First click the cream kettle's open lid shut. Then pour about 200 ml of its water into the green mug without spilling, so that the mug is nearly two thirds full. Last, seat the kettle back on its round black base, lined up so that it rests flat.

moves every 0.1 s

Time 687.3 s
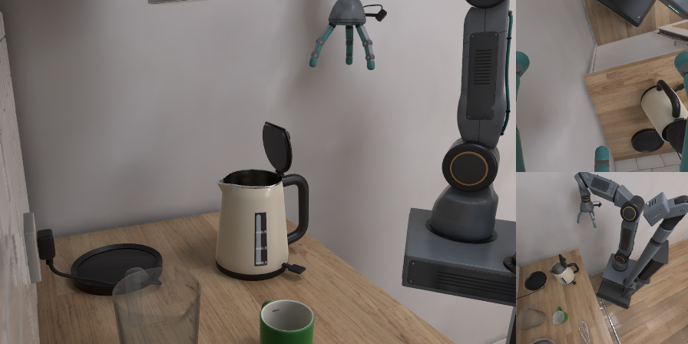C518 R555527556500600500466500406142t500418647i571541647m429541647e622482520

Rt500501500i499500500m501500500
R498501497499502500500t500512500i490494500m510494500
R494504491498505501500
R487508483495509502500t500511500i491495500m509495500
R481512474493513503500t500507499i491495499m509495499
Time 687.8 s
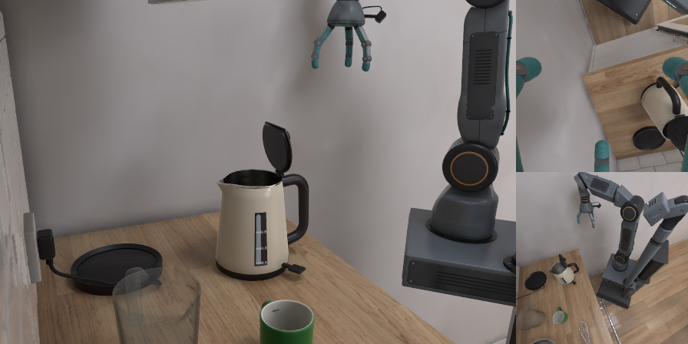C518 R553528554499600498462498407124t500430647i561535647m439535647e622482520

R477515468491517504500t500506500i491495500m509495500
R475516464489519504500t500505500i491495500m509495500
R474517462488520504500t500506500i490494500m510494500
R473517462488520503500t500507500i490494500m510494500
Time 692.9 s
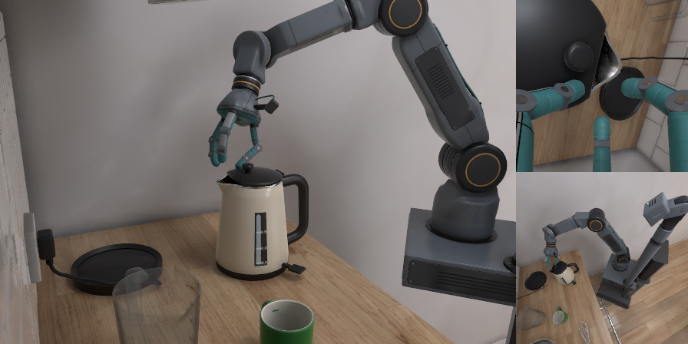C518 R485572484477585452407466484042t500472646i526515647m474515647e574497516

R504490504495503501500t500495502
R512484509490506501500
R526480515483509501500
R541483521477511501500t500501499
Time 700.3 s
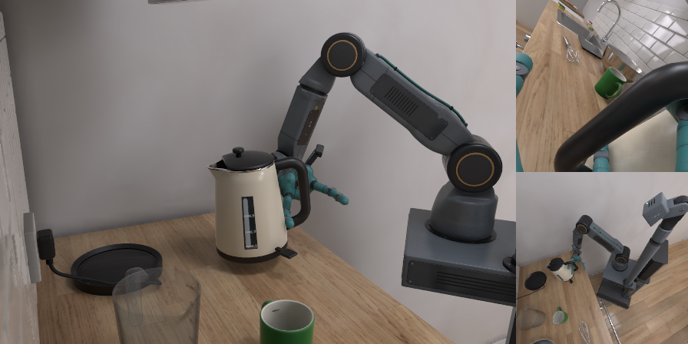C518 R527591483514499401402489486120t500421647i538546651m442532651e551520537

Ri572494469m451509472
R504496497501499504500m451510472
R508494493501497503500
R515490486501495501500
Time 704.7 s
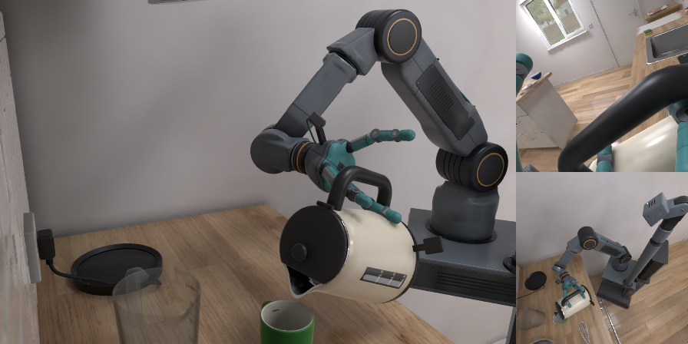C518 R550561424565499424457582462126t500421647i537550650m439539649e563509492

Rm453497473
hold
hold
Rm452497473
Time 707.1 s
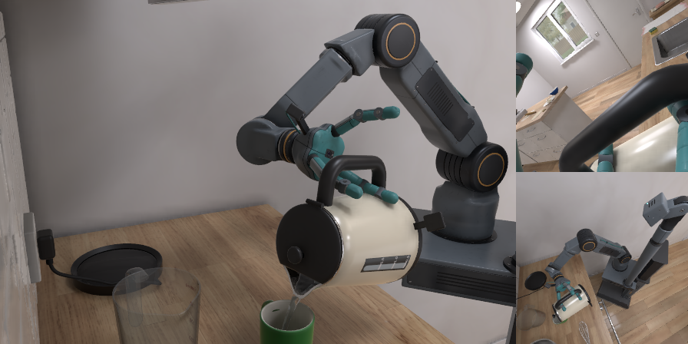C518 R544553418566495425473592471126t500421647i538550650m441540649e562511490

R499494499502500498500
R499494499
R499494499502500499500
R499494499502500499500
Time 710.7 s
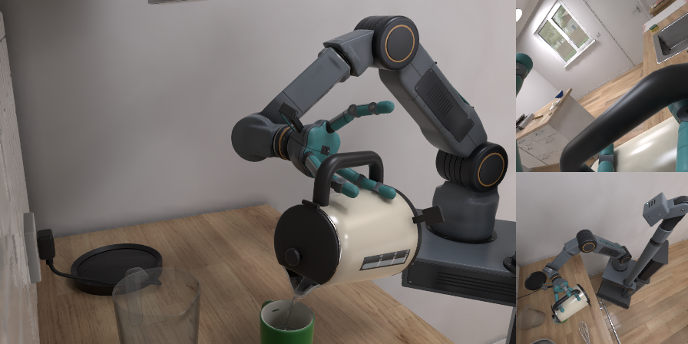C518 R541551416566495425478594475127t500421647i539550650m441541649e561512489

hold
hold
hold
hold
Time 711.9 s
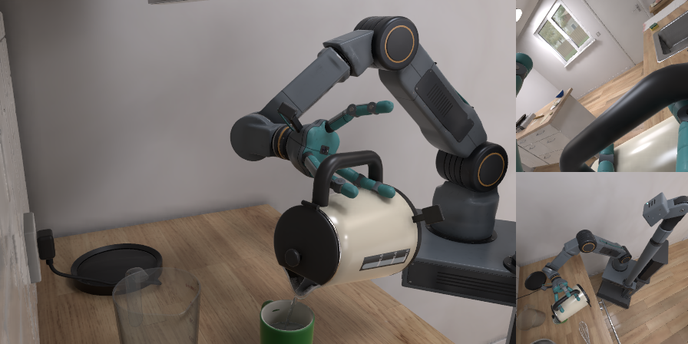C518 R541551416567496426478595475125t500421647i539550650m443540649e561512489

R510506509496500506500m450497474
R515509513494500508500
R517513516492500511500m450497473
R519516517491500512500m450495473
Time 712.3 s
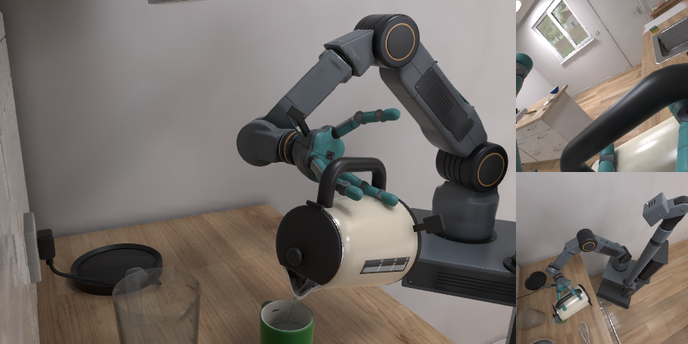C518 R545554419567495425472591469127t500421647i539550650m441541649e562511490

R519518517491500513500
R518517515491499512500
R514514513493499510500
R511511510494499508500
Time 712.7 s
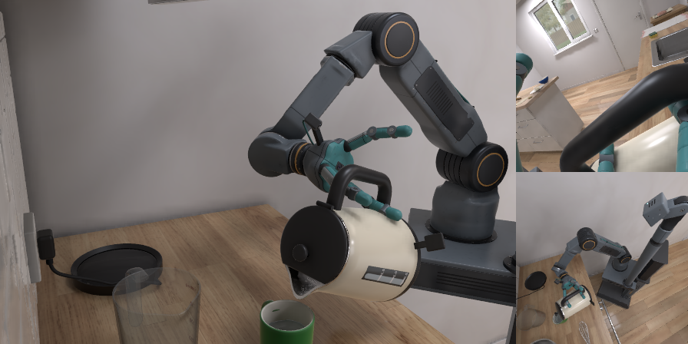C518 R550561424567495426461583459127t500421647i539550650m441541649e562510492

R507506507
R505502504
hold
R502498501500500502500i571489471
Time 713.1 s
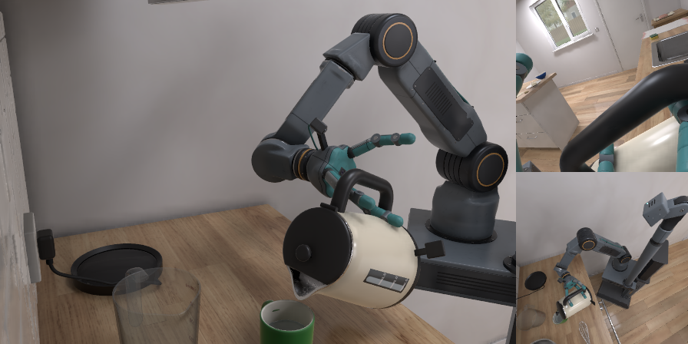C518 R551563426567495426459580457127t500421647i539550650m441541649e562511492

R501497501
hold
Rm450495472
Ri569488471
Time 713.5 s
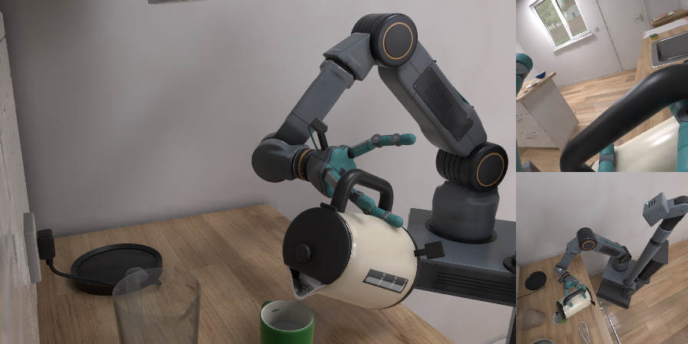C518 R551563426567495426458580456128t500421647i540551650m441541649e562511492

hold
hold
R503499502499500503500m449496472
R505502504497500505500i569488472
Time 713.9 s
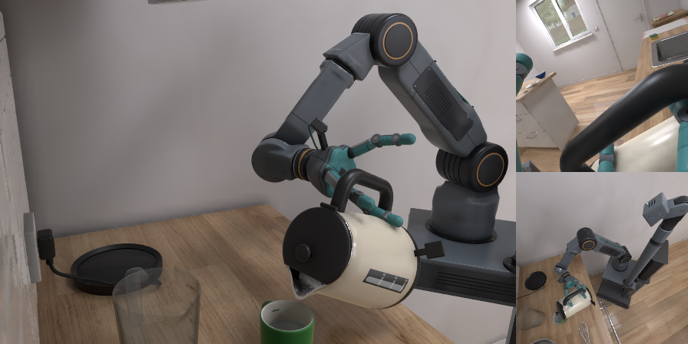C518 R551563426567495426458580456127t500421647i540551650m442541649e562511492

R508505507495500508500
R511506510492500511500m449496472
R515506513490500514500
R518505515488500517500m450498472
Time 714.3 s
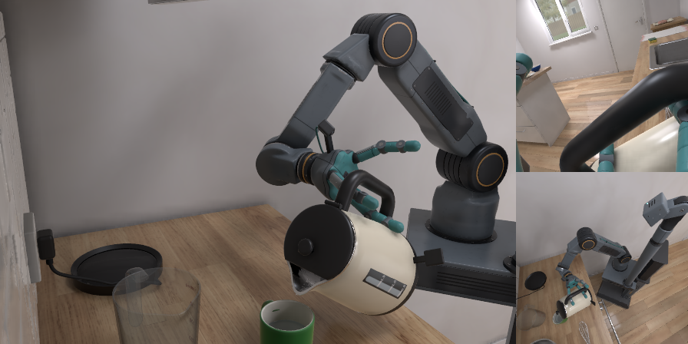C518 R554566428567495426451572450127t500421647i539551650m441541649e562510493

R521505517487501519500i568488472m449496472
R522506519486501520500i568487472m450498472
R520507519486502520500
R515508519487504520500m452497472
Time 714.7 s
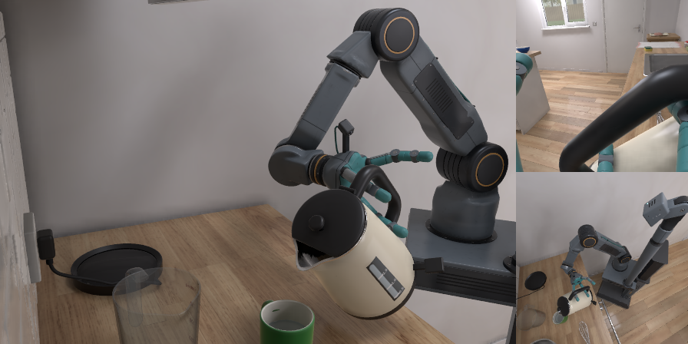C518 R560568434567496426439553442126t500421647i536549650m439541649e563508496

R501509517488508519500i572489472m452497472
R486509516490512518500i573490472m452497472
R473509514491516516500m451498472
R467509512492518516500i574491471
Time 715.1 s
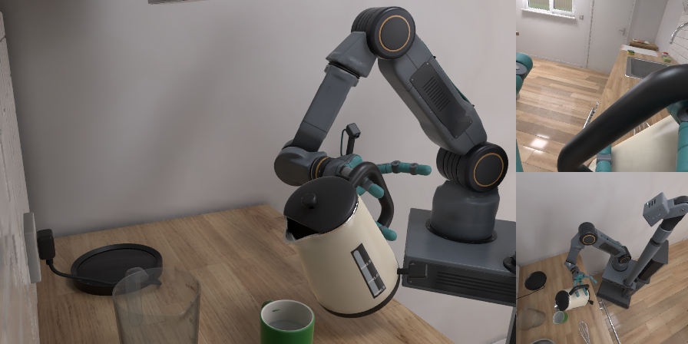C518 R558572438559498419424535444125t500421647i536549650m440538649e562508500

R464509510493519516500
R463509509493519516500i573491470
R462509508494519517500i573491470
R461509507495519517500
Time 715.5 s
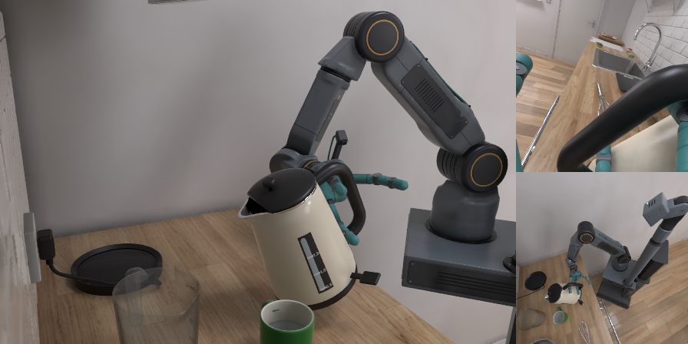C518 R545576440541498409411520459125t500421647i537550650m439538650e559510505

R460509505496519518500
R459509505496519518500
R457509504497519518500
R454509504498520518500
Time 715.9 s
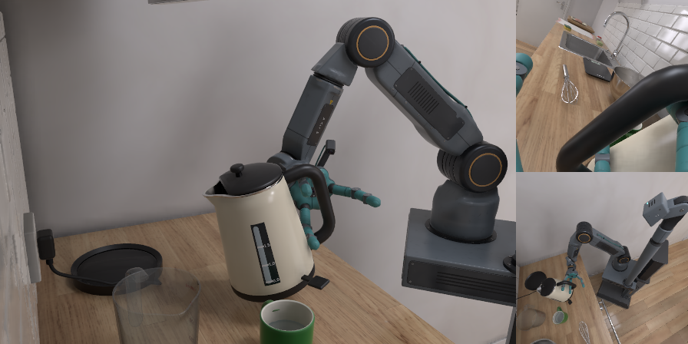C518 R531580441522498402403504478125t500421647i537549650m439536650e555513508

R449508503499520517500
R445507503500521515500
R441505503501522513500
R437503504501523512500
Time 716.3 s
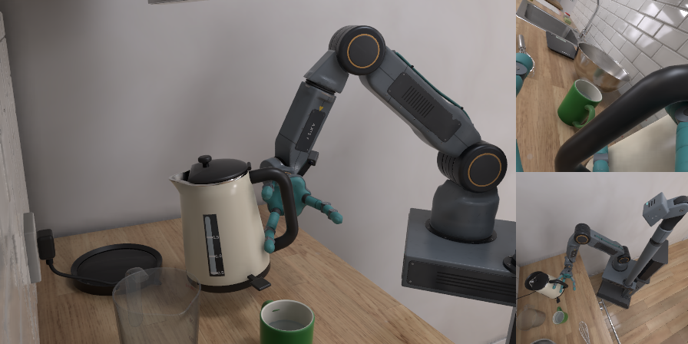C518 R513584441500498400400491500124t500421647i536549651m438534650e552517509

R435501504502523510500
R434499504502523509500i575492469m453504472
R434498504502522508500m454505472
R434497504503522507500
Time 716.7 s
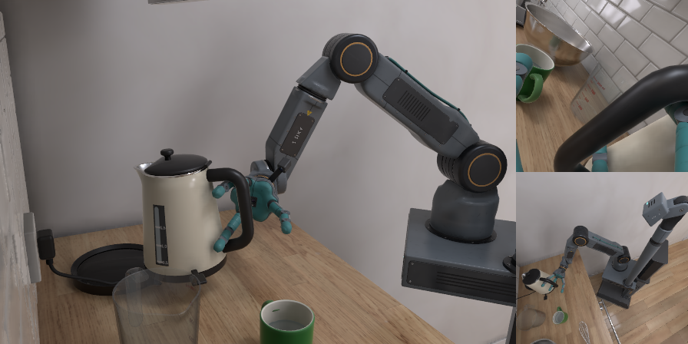C518 R491585442477497403404485523124t500421647i536549651m438532650e549521508

R433497505503522507500m454506472
R433497505503522507500m454506472
R434497506504521507500m455507472
R437497506504520506500m455507473
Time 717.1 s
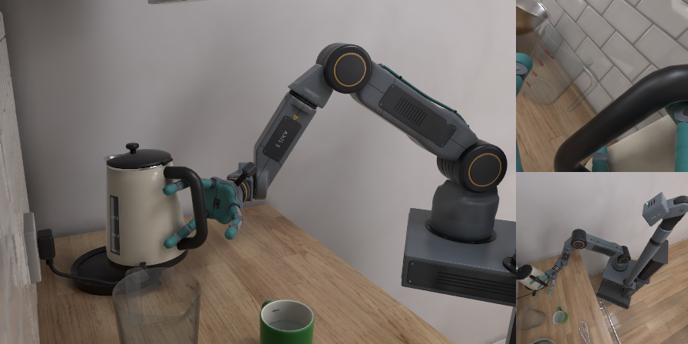C518 R469586443456497410412482544124t500421647i536549651m438532650e545526506

R445500505504518505500
R456504504504515505500m455508473
R473509503i574491469
R486511502
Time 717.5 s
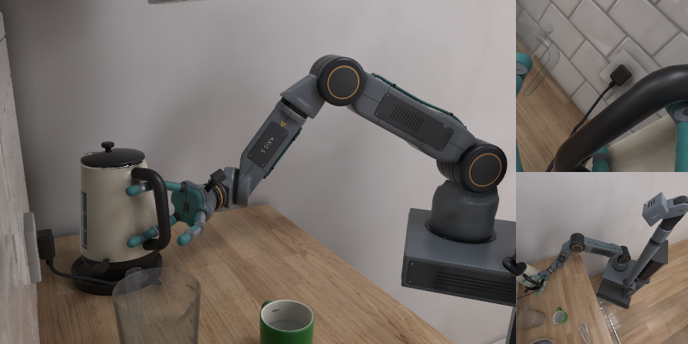C518 R452589444442497419421480557124t500421647i536549651m438533650e542532504

R496508500m456508473
Rm456509473
R502498499503501503500i573491470
hold
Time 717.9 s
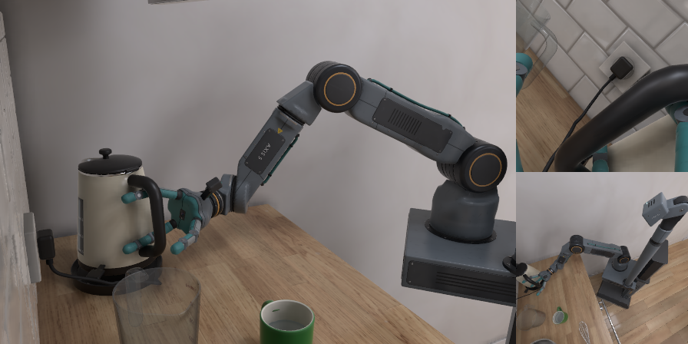C518 R451592444440497420422479559123t500421647i536549651m439532650e540535503

Rm455510473
Rm456511473
R501496501
R500498501
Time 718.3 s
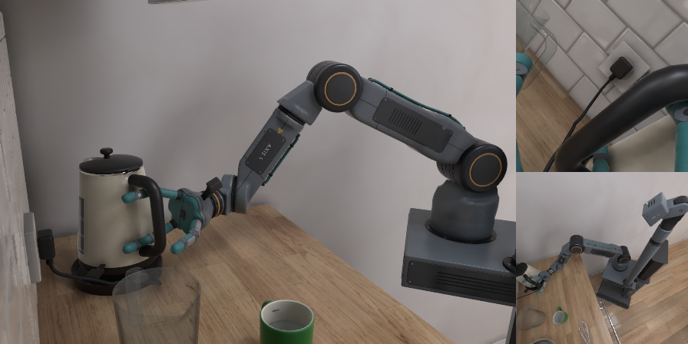C518 R451592444440497420422480559123t500421647i537549651m439533650e541535503

R498501500504500504500m455511473
R498504499i573490470
R498504499m455512473
R500504500
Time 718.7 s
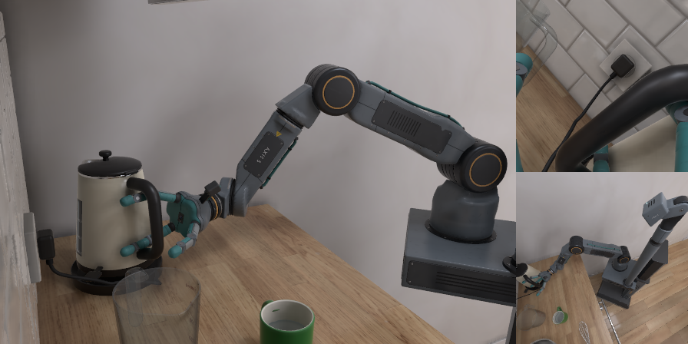C518 R450594444440496420422479559124t500421647i536549651m438534650e540537503

R501505500m457511473
R502505501
R501505500i572490471
R501503500m457510474
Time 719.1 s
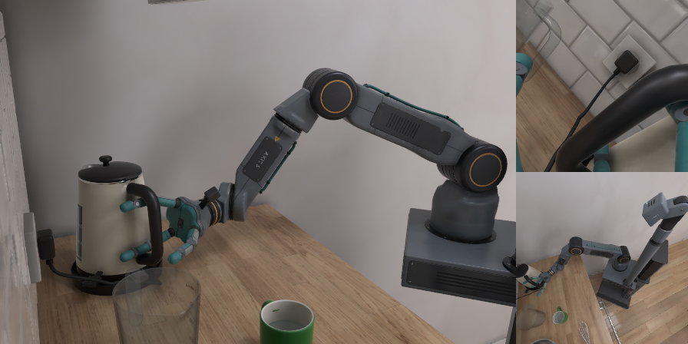C518 R450597444440496420422479559124t500421647i537549651m439535650e539539503

hold
R502498501m457511474
hold
hold
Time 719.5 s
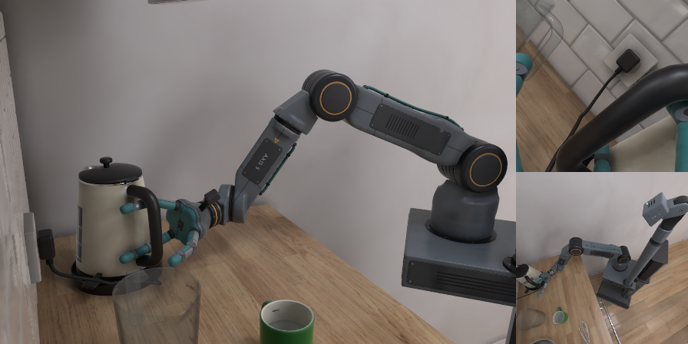C518 R450597444440496420422478559125t500421647i537549651m439535650e538540502

hold
Rt500516500i535483492m491500493
Rt500517500i526484495m499498496
Rt500515499i523485496m501498496
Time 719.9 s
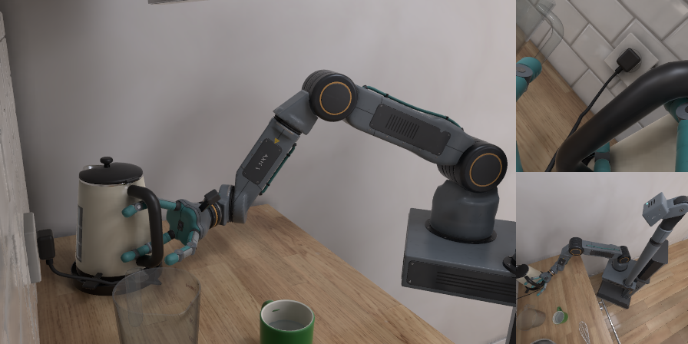C518 R450598444440497420422478559102t500433647i534539650m449530650e538540502

R501496500t500509499i515489497m502499497
R501496501503500502500t500507500i505485498m504499498
R500497501t500508500i495481498m507498498
R499497502502500502500t500510500i495483499m511497499
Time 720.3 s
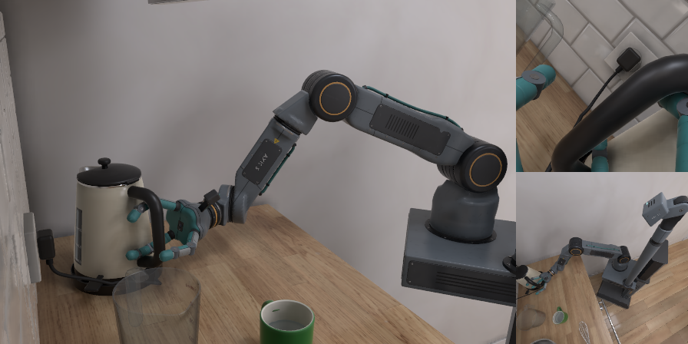C518 R450598444440497420422479559080t500444647i529528647m457521647e538540503

R499498503t500511500i500489500m512497499
R499500503502500501500t500512500i501493500m512497500
R499500503501500500500t500512500m510497500
R499500503500500499500t500512500m506500500
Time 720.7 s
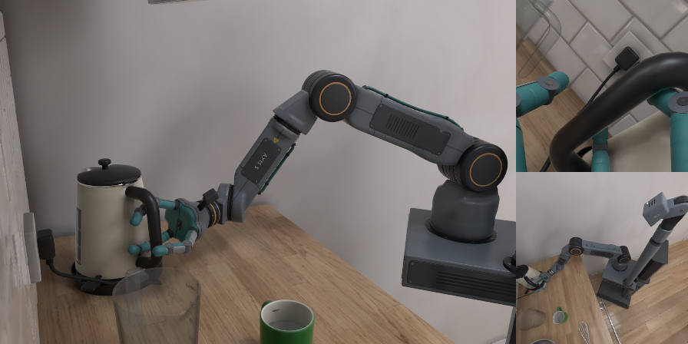C518 R449597445440497420422478559056t500458647i526518646m470515647e538540503

R499499503t500512500i500497500m504500500
R499499503499500498500t500503499i495495498m506498498
R499499502499500497500t500510497i484490494m517492494
R499499502498500497500t500517493i476485488m525487488
